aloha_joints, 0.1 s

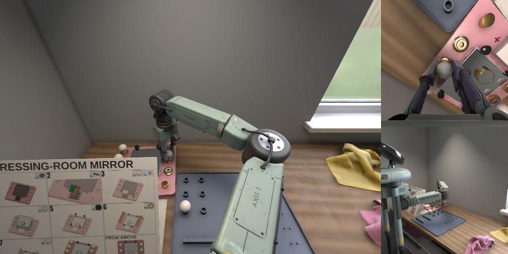R joints 38 98 -83 95 -81 96 -163, 744 98 72, 0 0 -100, -66 75 0, 34. Torso joints 600. Base. Camera 244 0 548, 83 0 -56, 0 -100 0
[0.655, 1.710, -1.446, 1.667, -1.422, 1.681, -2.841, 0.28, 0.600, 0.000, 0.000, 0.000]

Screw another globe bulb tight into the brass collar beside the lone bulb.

[0.656, 1.714, -1.460, 1.668, -1.419, 1.668, -2.633, 0.25, 0.600, 0.000, 0.000, 0.000]
